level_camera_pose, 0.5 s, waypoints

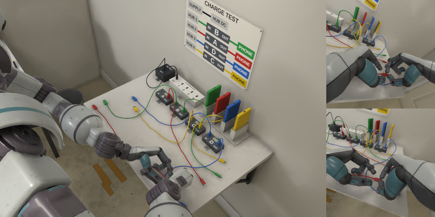R 36 1041 573, -20 94 28, 80 0 60, 0, tips 24 44 134, 27 70 136, 8 56 79. L 5 1026 607, 57 48 -67, -74 -5 -67, 12, tips 22 -35 153, 23 -80 155, 9 -54 93. Base. Camera 1882, 0 73 69, 100 0 0
R509760393480594528580500560000t500500500i500500500m500500500 L501757402557548433426495433012t500500500i500500500m500500500 B500500500

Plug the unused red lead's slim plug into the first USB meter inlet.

R509760393480594528580500559000t501509496i501492496 L504759399560545434427496432012
